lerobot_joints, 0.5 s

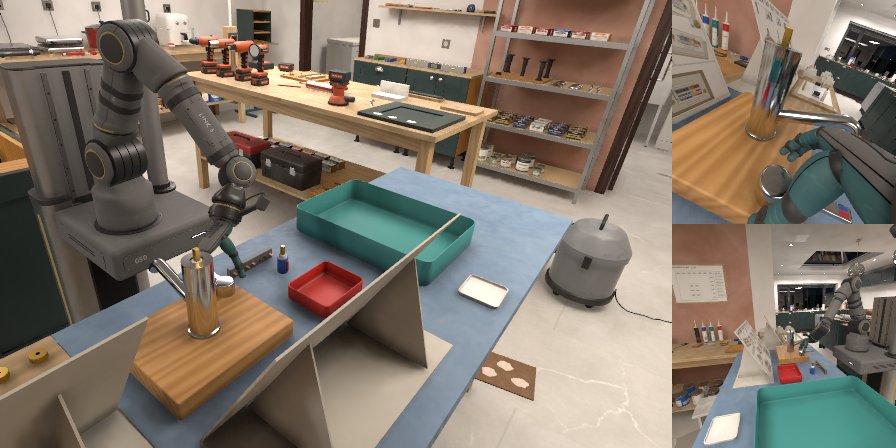R joints -8 14 10 129 -63 54 169, 438 -19 66, 43 -4 -90, -10 -99 0, 70, tips 13 -2 105, 20 80 106, 6 81 105. Torso joints 548. Base. Camera 991 -430 560, -52 72 -47, 79 61 6
{"j1.pos": -7.9, "j2.pos": 13.8, "j3.pos": 10.3, "j4.pos": 128.6, "j5.pos": -63.1, "j6.pos": 53.7, "j7.pos": 169.2, "grip.pos": 87, "thumb_x.pos": 12.6, "thumb_y.pos": -2.3, "thumb_z.pos": 104.6, "index_x.pos": 20.0, "index_y.pos": 79.9, "index_z.pos": 105.8, "middle_x.pos": 5.5, "middle_y.pos": 81.1, "middle_z.pos": 105.0, "t1.pos": 548.2, "forward.pos": 0.0, "left.pos": 0.0, "turn_left.pos": 0.0}

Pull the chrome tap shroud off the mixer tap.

{"j1.pos": -6.6, "j2.pos": -2.3, "j3.pos": 10.6, "j4.pos": 123.1, "j5.pos": -50.5, "j6.pos": 63.3, "j7.pos": 147.8, "grip.pos": 87, "thumb_x.pos": 12.7, "thumb_y.pos": -2.8, "thumb_z.pos": 104.2, "index_x.pos": 19.9, "index_y.pos": 80.2, "index_z.pos": 105.7, "middle_x.pos": 5.5, "middle_y.pos": 80.9, "middle_z.pos": 105.4, "t1.pos": 548.2, "forward.pos": 0.0, "left.pos": -0.2, "turn_left.pos": 0.0}
